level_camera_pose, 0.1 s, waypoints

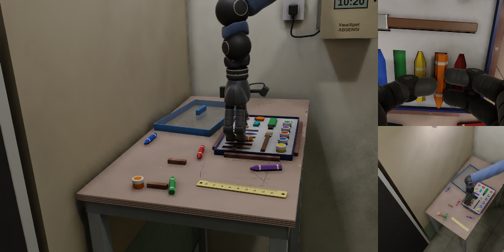R 123 409 1064, 1 100 0, -31 0 -95, 7, tips 0 -16 159, 15 13 160, -15 13 160. Base. Camera 437, -2 32 95, 100 5 0
R531602516501600500469500405007t500500500i500500500m500500500 B500500500

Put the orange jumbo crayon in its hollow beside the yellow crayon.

R531602516501600500470500405000t500504498i500496498m500498499
